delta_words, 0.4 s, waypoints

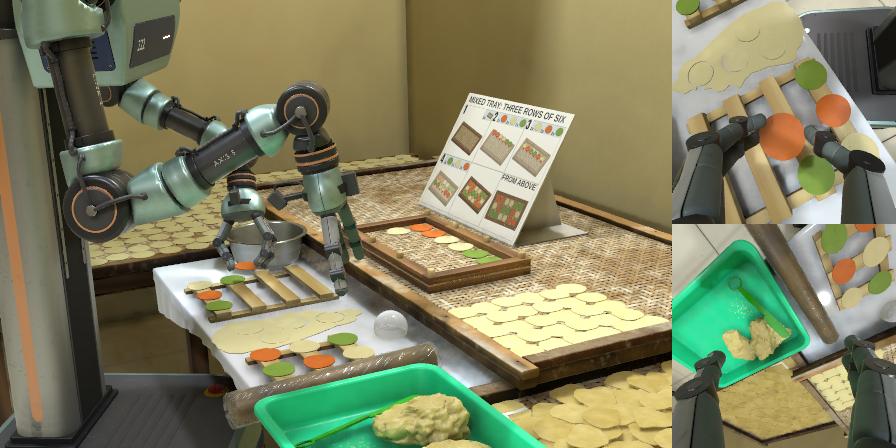R -5 424 1286, 20 98 -2, 11 0 99, 126, tips 0 -75 146, 12 74 147, -12 74 147. L -206 576 1809, 4 87 -50, -99 11 12, 43, tips 0 30 145, 12 -27 145, -12 -34 147. Base. Camera 653, -1 27 96, 100 5 0

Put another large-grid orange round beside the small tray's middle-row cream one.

Rm500500500 L right 72 up 49 away 29 ccw 15 close 15t500495499i500501500m500508499 B500500500
